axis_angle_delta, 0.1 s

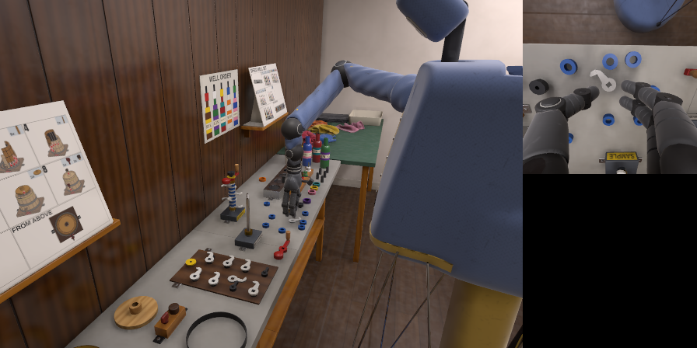R 566 -217 57, 0 2 -100, -12 99 2, 35, tips 0 -30 177, 15 28 178, -15 28 178. Base. Camera 11 971 736, 48 -80 -36, -86 -51 -1

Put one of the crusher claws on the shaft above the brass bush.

position: 0.0 -0.2 -1.2; rotation: -0.77 -0.63 0.05 0.3; gripper: 3.5; thumb: 0.0 0.0 0.0; index: 0.0 0.0 0.0; middle: 0.0 0.0 0.0
base: 0.0 0.0 0.0
